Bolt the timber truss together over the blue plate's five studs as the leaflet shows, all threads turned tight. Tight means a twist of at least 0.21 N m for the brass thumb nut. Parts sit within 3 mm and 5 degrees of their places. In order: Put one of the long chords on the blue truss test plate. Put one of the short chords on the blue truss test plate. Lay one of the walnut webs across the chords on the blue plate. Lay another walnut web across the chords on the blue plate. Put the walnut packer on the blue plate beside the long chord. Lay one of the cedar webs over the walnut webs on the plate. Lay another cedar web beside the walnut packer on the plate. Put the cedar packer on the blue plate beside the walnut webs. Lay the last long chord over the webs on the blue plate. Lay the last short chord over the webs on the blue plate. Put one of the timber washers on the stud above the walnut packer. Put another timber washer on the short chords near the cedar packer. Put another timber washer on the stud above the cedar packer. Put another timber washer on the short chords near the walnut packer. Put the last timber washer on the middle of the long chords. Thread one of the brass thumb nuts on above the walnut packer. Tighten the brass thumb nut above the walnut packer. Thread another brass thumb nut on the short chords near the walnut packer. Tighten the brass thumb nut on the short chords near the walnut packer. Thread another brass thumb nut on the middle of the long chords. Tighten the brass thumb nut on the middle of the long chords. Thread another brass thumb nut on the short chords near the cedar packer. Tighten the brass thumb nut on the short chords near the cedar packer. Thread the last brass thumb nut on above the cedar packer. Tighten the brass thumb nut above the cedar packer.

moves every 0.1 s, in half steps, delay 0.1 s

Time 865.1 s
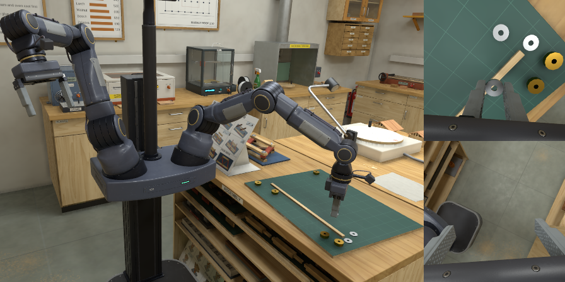C519 R394561472535591480452500413110e381519561 L611650511501600500453500412024e548551543

L480484624e490440553
L481482628
L480482624
L480484626
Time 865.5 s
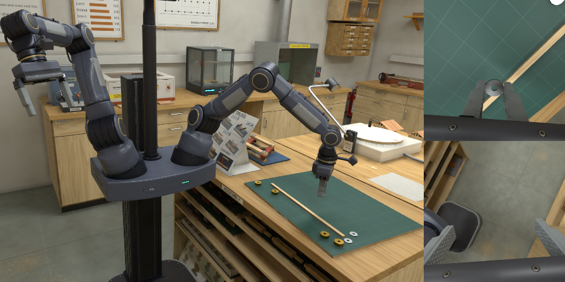C519 R394561472535591480452500413110e381519560 L607647538501600500453500412024e546539556

L480484626
L480484624
L478482627
L480482624
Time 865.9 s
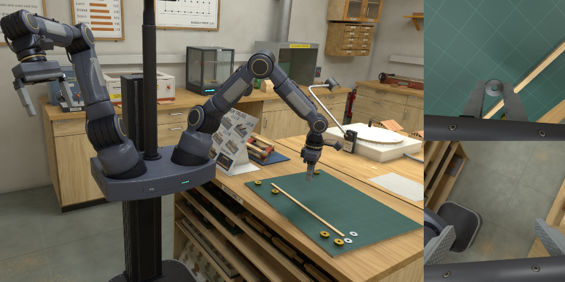C519 R394561472535591480452500413110e381519560 L602644565501600500453500412024e545531571

L480484624
L480484624
L480484624e489488549
L478484625e491490545
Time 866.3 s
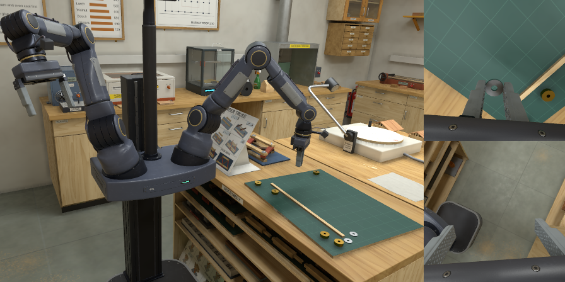C519 R394561472535591480452500413110e381519560 L598640592500600500453500412024e542527585

L476484625
L471486622
L462488624
L453490620
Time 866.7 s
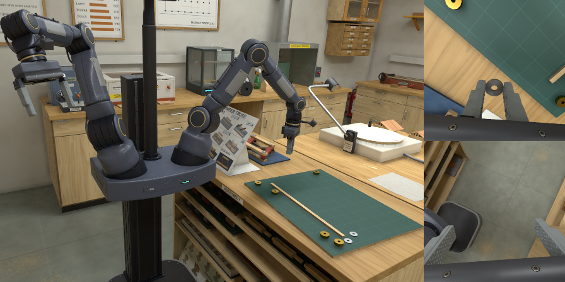C519 R394561472535591480452500413110e381519560 L592637619500600500453500412024e541525594

L446492615
L438494610
L434496609
L432496609
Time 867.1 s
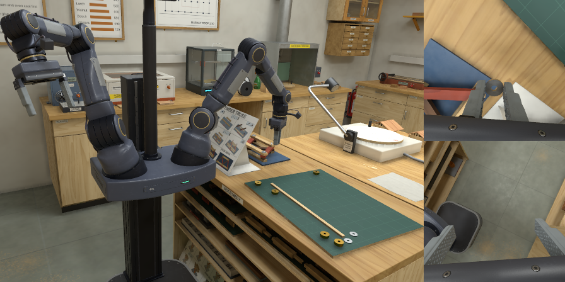C519 R394561472535591480452500413110e381519560 L580636644500600500453500412024e540526602

L432496608
L432496608
L434496607
L432498608
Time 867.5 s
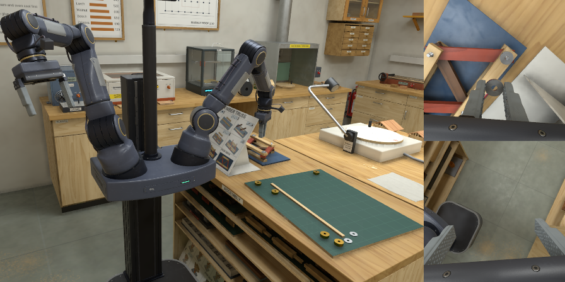C519 R394561472536591480452500413110e381519560 L565635667500600500453500412024e543530611

L432498608e524540556
L433496605e518544562
L432496608e510546571
L430496608502500498500e500548580
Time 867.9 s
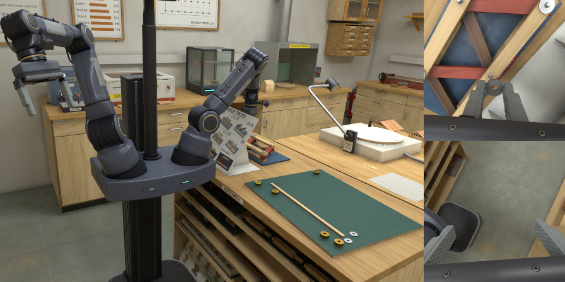C519 R394561472536591480452500412110e381519560 L551635691500600500453500412024e547539625

L430496608
L435500603
L440508598
L452520575
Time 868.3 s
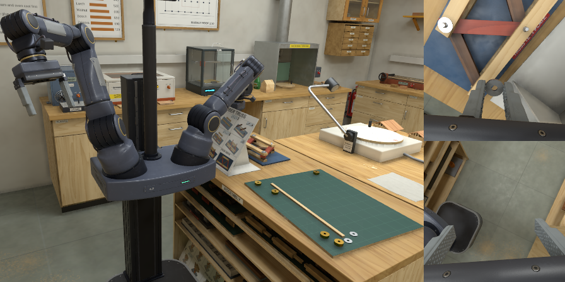C519 R394561472536591480452500412110e381519560 L536635714501600500453500412024e543551643

L470530545
L489526516
L496510503
hold
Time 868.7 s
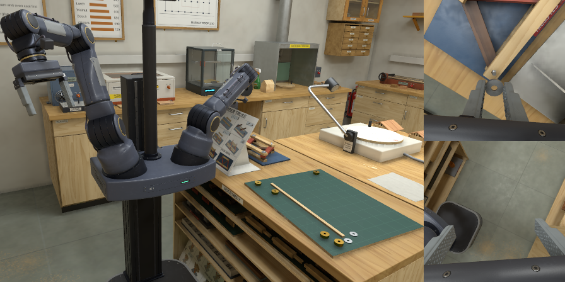C519 R394561473535591480452500413110e381519560 L531640722501600500453500412024e541557649

L500498498
hold
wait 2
L501498494500502500500
hold
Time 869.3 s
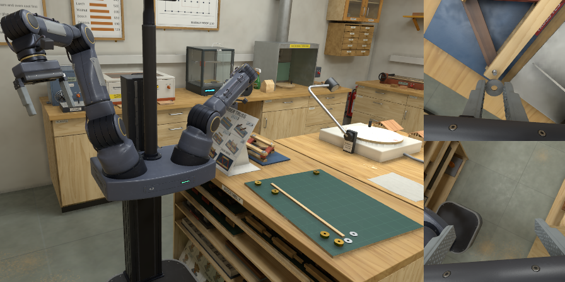C519 R394561473535591480452500413110e381519560 L531640722501600500453500412024e541557649

hold
hold
L502516498
L504532497500500502500
